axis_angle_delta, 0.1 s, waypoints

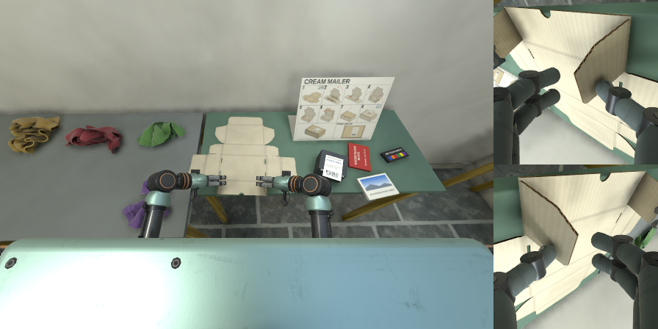R 406 -71 71, 38 62 -68, -24 78 58, 34, tips 0 -28 146, 12 23 146, -12 23 146. L 412 117 70, 34 -64 -69, 28 77 -58, 34, tips 0 28 146, 12 -23 147, -12 -23 147. Base. Head 0 60. Camera 120 1 711, 50 0 -87, 0 -100 0

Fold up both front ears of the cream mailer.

right position: -0.1 -0.6 -0.3; rotation: -0.07 -0.95 -0.31 6.2; gripper: 3.1; thumb: 0.0 0.3 -0.1; index: 0.0 0.1 0.0; middle: 0.0 0.1 0.0
left position: -0.1 0.5 -0.2; rotation: 0.04 -0.95 0.30 6.3; gripper: 3.2; thumb: 0.0 -0.2 -0.1; index: 0.0 0.0 0.0; middle: 0.0 0.0 0.0
base: 0.0 0.0 0.0
head: 0.0 -0.1
